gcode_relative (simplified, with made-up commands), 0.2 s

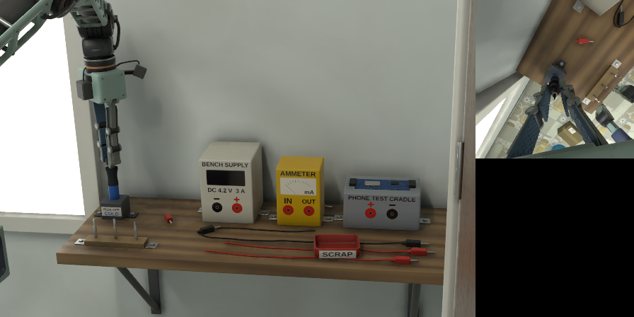R 673 18 142, 2 -1 -100, -60 -80 -1, 20. Base. Camera -755 -712 664, 90 28 -33, 29 -96 -4

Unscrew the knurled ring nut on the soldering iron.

G91 G1 X0.0 Y-0.1 Z0.3 A-0.3 B-0.1 C21.1 S12.3
